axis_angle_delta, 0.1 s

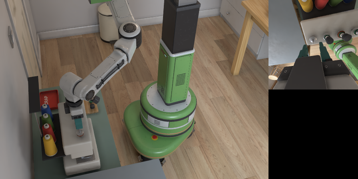R 623 514 1042, 0 -1 -100, -8 -100 1, 42. Base. Camera 709 1486 2128, -24 -69 -69, -94 33 0

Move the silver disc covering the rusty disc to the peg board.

position: 0.0 0.1 -1.2; rotation: 0.99 0.14 0.09 0.5
